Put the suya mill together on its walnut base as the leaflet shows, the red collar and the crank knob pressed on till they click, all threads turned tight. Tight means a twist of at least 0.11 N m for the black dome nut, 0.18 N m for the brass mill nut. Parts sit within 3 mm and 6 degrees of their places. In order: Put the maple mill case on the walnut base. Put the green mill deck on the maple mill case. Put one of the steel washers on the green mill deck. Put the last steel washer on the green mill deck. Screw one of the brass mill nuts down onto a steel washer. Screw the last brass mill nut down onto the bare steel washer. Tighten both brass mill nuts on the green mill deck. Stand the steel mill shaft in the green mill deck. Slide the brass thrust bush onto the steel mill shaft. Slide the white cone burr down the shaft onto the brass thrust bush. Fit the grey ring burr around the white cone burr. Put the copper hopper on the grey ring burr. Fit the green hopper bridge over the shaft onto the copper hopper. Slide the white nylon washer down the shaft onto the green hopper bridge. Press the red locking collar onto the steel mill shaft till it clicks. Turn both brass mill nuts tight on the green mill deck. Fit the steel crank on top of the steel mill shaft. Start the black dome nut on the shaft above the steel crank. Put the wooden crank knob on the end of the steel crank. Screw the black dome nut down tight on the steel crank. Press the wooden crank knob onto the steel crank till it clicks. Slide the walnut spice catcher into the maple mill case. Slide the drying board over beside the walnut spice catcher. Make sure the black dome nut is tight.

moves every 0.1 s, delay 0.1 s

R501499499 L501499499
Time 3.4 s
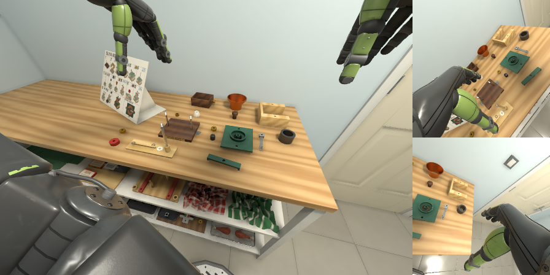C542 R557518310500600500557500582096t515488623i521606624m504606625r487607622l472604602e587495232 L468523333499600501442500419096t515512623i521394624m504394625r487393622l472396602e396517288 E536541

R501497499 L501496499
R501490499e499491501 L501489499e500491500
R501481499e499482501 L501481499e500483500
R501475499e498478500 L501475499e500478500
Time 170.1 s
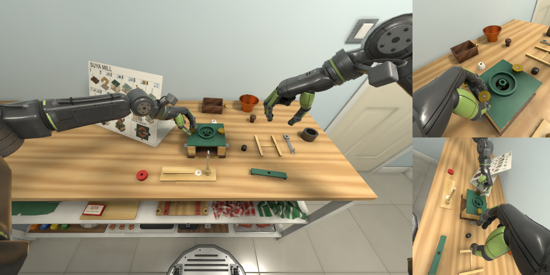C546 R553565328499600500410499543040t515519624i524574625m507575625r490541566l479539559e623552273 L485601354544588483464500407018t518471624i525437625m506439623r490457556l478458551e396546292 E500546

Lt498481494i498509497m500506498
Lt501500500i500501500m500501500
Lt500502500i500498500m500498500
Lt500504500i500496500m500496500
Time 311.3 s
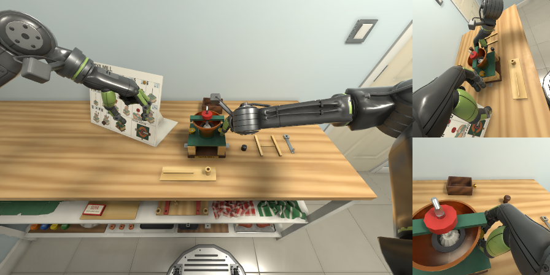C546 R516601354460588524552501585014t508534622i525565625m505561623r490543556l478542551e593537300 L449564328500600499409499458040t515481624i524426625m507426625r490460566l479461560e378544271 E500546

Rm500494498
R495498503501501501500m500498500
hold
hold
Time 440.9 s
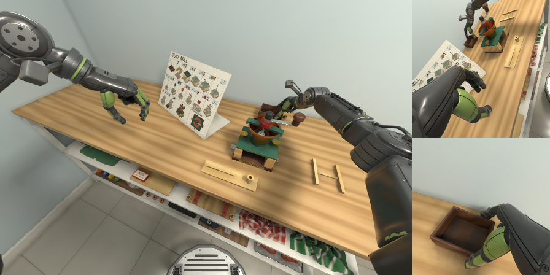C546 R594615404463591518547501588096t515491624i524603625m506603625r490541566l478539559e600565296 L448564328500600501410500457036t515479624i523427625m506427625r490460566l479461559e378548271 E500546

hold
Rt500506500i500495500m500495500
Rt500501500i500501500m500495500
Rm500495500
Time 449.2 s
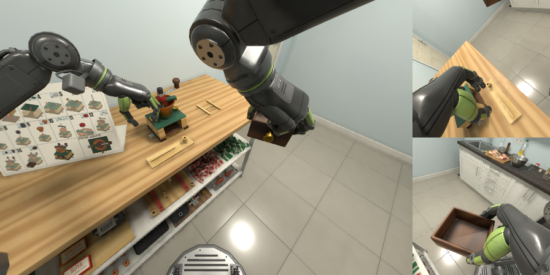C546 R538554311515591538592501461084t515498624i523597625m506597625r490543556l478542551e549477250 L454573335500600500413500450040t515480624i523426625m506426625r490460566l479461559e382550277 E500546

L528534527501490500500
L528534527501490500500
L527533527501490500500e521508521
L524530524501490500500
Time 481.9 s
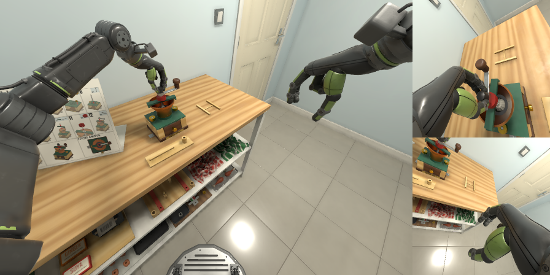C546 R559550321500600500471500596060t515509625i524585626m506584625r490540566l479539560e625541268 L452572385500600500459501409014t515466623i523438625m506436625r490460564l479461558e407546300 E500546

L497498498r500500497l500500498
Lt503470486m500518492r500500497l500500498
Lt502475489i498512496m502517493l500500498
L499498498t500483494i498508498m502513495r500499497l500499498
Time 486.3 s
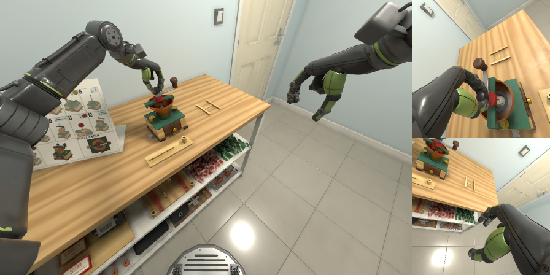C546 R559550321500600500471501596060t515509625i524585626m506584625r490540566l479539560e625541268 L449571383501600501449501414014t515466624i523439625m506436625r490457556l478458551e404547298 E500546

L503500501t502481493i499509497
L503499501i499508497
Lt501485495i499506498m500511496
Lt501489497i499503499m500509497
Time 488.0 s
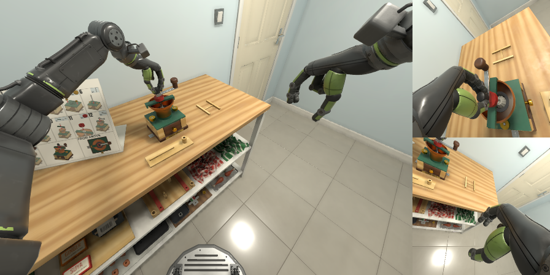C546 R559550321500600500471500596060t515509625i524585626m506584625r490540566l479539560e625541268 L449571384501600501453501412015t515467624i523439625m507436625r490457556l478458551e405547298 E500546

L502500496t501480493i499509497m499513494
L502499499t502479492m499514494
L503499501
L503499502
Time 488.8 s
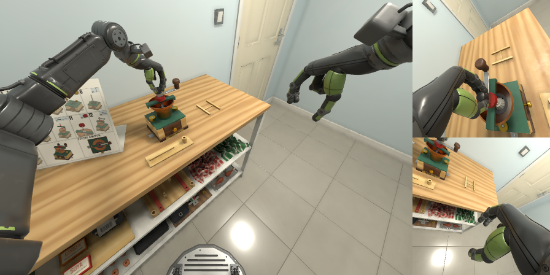C546 R559550321500600500471500596060t515509625i524585626m506584625r490540566l479539560e625541268 L451572384500600500453500412014t515467623i524439625m506436625r490457556l478458551e406546299 E500546

L500499500500498500500
L501499501500497500500
L499499502
L497499503
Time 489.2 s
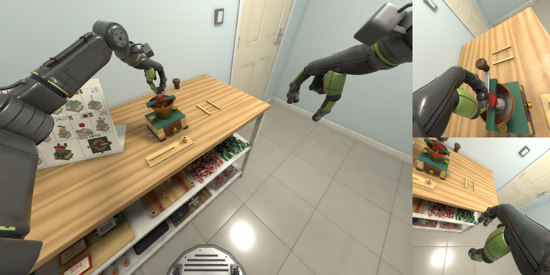C546 R559550321500600500471500596060t515509625i524585626m506584625r490540566l479539560e625541268 L452572385500600500455500411014t515467623i524439625m506436625r490457556l478458551e407546300 E500546

L495499499
L494499495
L493499494
L494499495
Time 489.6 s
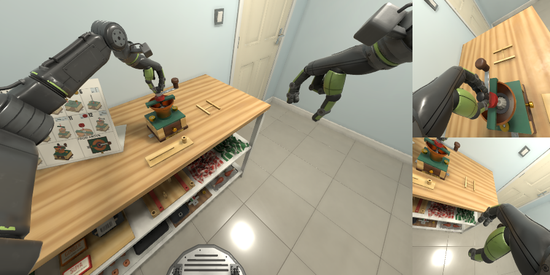C546 R559550321500600500471500596060t515509625i524585626m506584625r490540566l479539560e625541268 L450572385500600500455500411014t515467623i524439625m506436625r490457556l478458551e406546299 E500546

L497499495
L501499494
L502499496
L502499499t502479492i498509497m499514494
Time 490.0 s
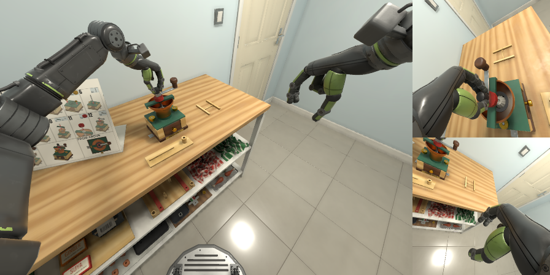C546 R559550321500600500471501596060t515509625i524585626m506584625r490540566l479539560e625541268 L450571383501600501455501411014t515467623i524439625m506436625r490457556l478458551e404547298 E500546

L503499501
L503499501
hold
L500499500
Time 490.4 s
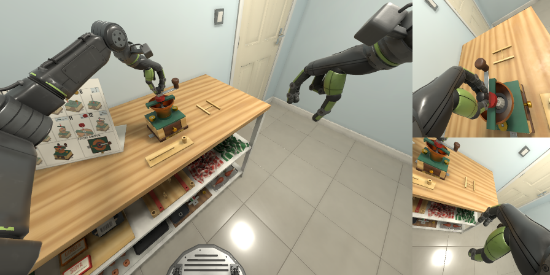C546 R559550321500600500471500596060t515509625i524585626m506584625r490540566l479539560e625541268 L451572384500600500455501411014t515467623i523439625m506436625r490457556l478458551e406547299 E500546

hold
hold
Lt501484495i499507498m500511496
Lt500494499i500502500m500504499
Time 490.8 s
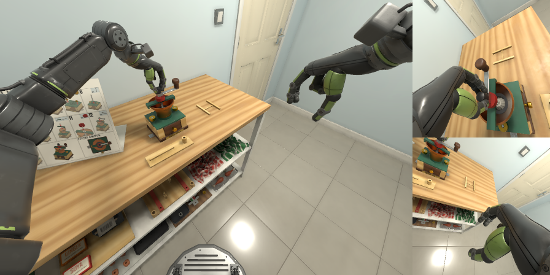C546 R559550321500600500471500596060t515509625i524585626m506584625r490540566l479539560e625541268 L451572384500600500455500411014t515467623i523439625m506436625r490457556l478458551e406547299 E500546

Lt500501500i500499500m500499500
Lt500503500i500497500m500497500
Lt500504500i500495500m500495500
Lt500510500i500490500m500491500r500502504l500502504
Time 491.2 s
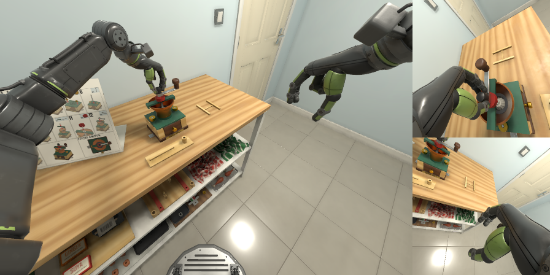C546 R559550321500600500471500596060t515509625i524585626m506584625r490540566l479539560e625541268 L451572384500600500455500411019t515470624i523437625m506434625r490457556l478458551e406546299 E500546

Li500492500m500494500r500501504l500501503
Lm500498500r500502506l501502506
Lr500500504
Lr500500503l500500503
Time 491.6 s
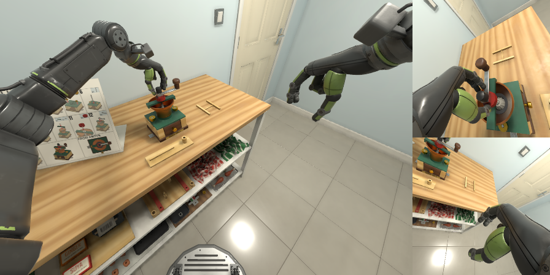C546 R559550321500600500471500596060t515509625i524585626m506584625r490540566l479539560e625541268 L451572384500600500455500411036t515478624i523428625m506427625r490459562l479461556e406547299 E500546

Lr500500502l500500502
Lr500500502
hold
Lr500501501l501500501
Lr500501501
L500496498
L500484498
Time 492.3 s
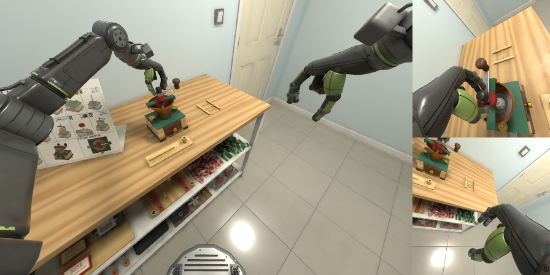C546 R559550321500600500471500596060t515509625i524585626m506584625r490540566l479539560e625541268 L451572384500600500455500411036t515479624i523428625m506428625r490460566l479461559e406547299 E500546

L499472497
L494471487501499500500
L489477474e480490487
L483489463500499500500e469497479
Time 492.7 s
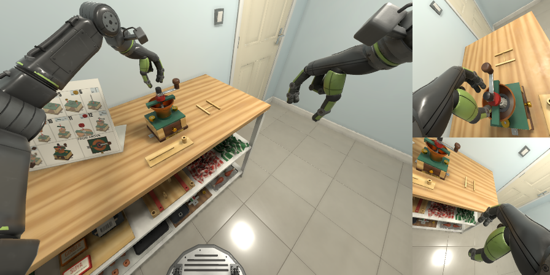C546 R559550321500600500471500596060t515509625i524585626m506584625r490540566l479539560e625541268 L450562380500600501456501410036t515479624i523428625m506428625r490460566l479461560e406543298 E500546

L480499456e463504472
L479504454500499500500
L480503454
L480503454499499499500
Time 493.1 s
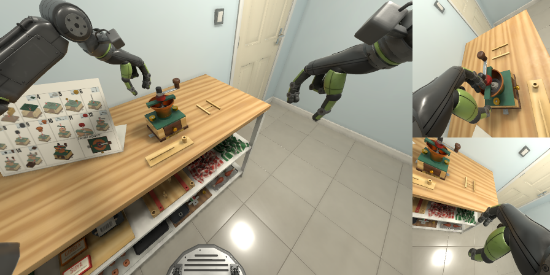C546 R559550321500600500471500596060t515509625i524585626m506584625r490540566l479539560e625541268 L442561362500600502457502410036t515479624i523428625m506428625r490460566l479461560e391543287 E500546

L481504455499499499500
L483504458
L484502462499499500500
L486502467
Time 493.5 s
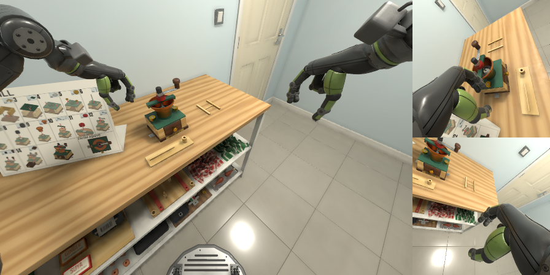C546 R559550321500600500471500596060t515509625i524585626m506584625r490540566l479539560e625541268 L434563343501600502459502409036t515479624i523428625m506428625r490460566l479461560e378547272 E500546

L488502473
L491501478
L494501483
L497500491500500500500
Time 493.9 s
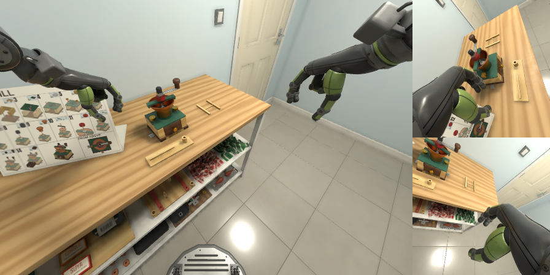C546 R559550321500600500471500596060t515509625i524585626m506584625r490540566l479539560e625541269 L429564332500600501459501409036t515479624i523428625m506428625r490460566l479461560e373548261 E500546

L499499497
hold
hold
hold
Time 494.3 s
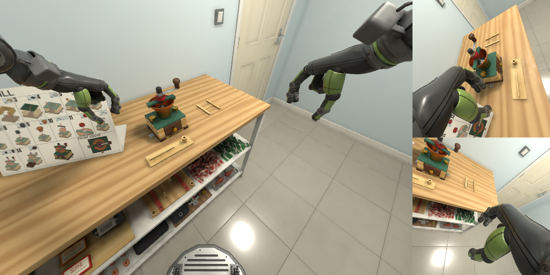C546 R559550321500600500471501596060t515509625i524585626m506584625r490540566l479539560e625541268 L429564331501600501459501409036t515479624i523428625m506428625r490460566l479461560e372549259 E500546

hold
hold
hold
hold
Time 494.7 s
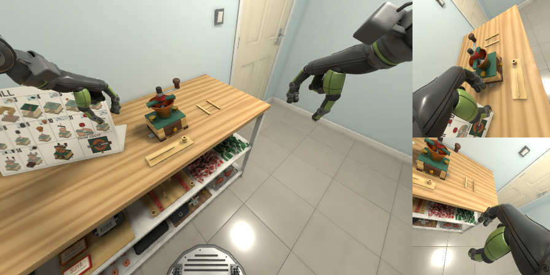C546 R559550321500600500471500596060t515509625i524585626m506584625r490540566l479539560e625541269 L429564331500600501459501409036t515479624i523428625m506428625r490460566l479461560e372549259 E500546

done
